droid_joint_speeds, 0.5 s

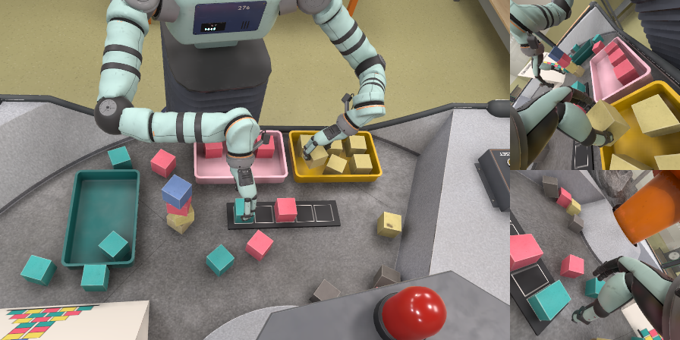R joints 79 36 -57 99 70 -109 101, 601 -53 129, 0 -9 -100, 100 5 0, 68, tips 13 -1 105, 18 79 106, 3 79 105. L joints 37 48 -11 114 112 -103 -5, 472 199 103, 0 0 -100, -18 98 0, 45, tips 13 -11 105, 18 -68 105, 3 -69 105. Torso joints 125. Base. Camera 1037 -256 1031, -49 24 -84, 25 96 13

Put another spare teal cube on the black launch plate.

[-0.04, 0.39, 0.27, -0.51, 0.11, 1.01, -2.12, 0.16, 0.000, 0.000, 0.000, 0.000, 0.000, 0.000, 0.000, 0.000, 0.000, 0.23, 0.13, -0.14, 0.39, -0.62, 0.10, 1.49, 0.63, 0.001, -0.004, -0.002, -0.001, 0.005, -0.001, 0.000, 0.003, -0.001, 0.000, 0.000, 0.000, 0.000]
